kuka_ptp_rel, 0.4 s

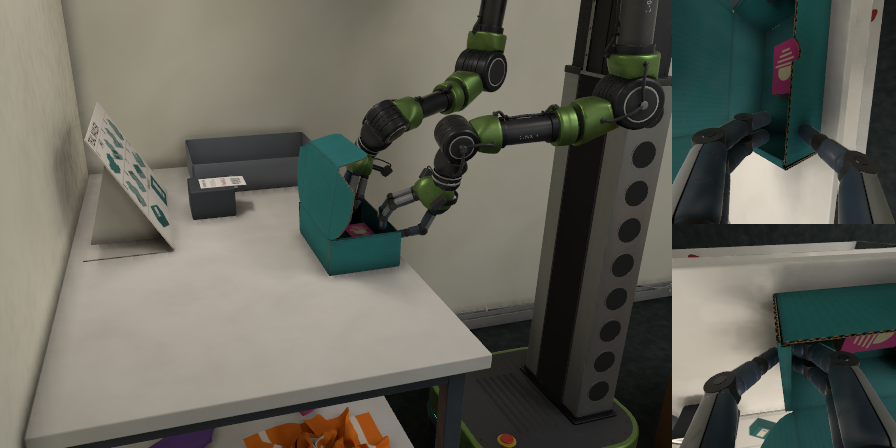R joints -25 3 80 -41 -82 -54, 520 -104 854, 37 9 -93, -6 100 8, 3, tips 0 -11 144, 12 9 145, -12 9 146. L joints -10 -11 96 13 -80 -5, 476 98 877, 67 -32 -67, -71 1 -70, 30, tips 0 24 145, 12 -22 146, -12 -23 147. Torso joints 778. Base. Camera 932 1227 1375, -26 -89 -38, -96 28 0

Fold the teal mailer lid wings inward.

R: PTP_REL {A1 0.05, A2 0.33, A3 -0.48, A4 0.13, A5 -0.21, A6 0.31}
R: GRIP(6.4)
R: SET_thumb({thumb_x 0.0, thumb_y -30.2, thumb_z 16.1})
R: SET_index({index_x 0.0, index_y 29.6, index_z 16.4})
R: SET_middle({middle_x 0.0, middle_y 21.9, middle_z 10.2})
L: PTP_REL {A1 -0.65, A2 -1.43, A3 2.48, A4 -0.30, A5 -0.63, A6 0.84}
L: GRIP(28.8)
